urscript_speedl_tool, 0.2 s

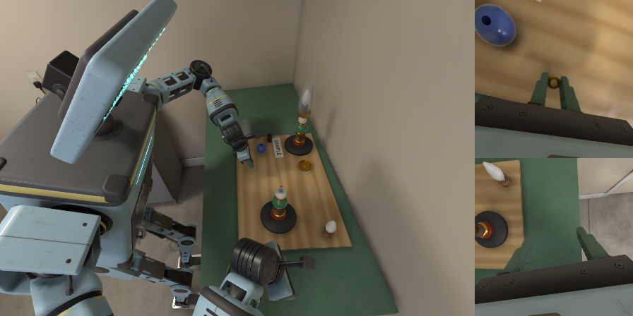R 77 644 165, 40 91 9, 20 1 -98, 76. L -3 787 683, 31 95 3, 9 0 -100, 21. Base. Camera 1598, -6 74 67, 100 8 0

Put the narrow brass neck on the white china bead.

speedl(in_tool([0.000, 0.000, 0.000, 0.00, 0.00, 0.00]), a=5) # right
rq_move(79) # right
speedl(in_tool([0.077, 0.103, -0.165, -0.04, 0.00, 0.12]), a=5) # left
rq_move(218) # left
set_base([0.000, 0.000, 0.00])
